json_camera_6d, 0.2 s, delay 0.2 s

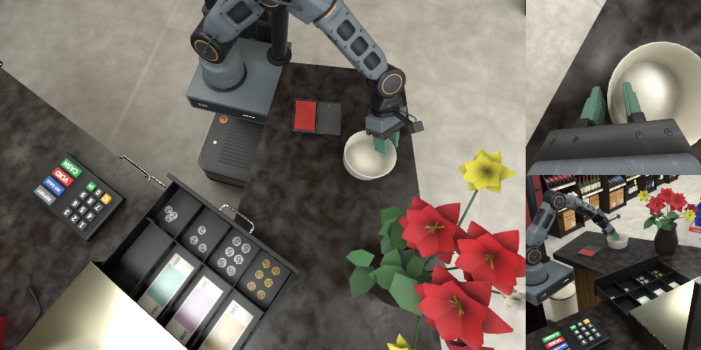R 346 -84 791, 26 78 56, -82 49 -30, 30. Camera 781, -4 -31 -95
{"arm": {"position": [0.346, -0.084, 0.791], "rotation": [0.510, 0.383, -0.770, -0.820, 0.488, -0.301], "gripper": 0.030}}

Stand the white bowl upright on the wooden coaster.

{"arm": {"position": [0.341, -0.101, 0.770], "rotation": [0.500, 0.386, -0.775, -0.825, 0.483, -0.292], "gripper": 0.068}}
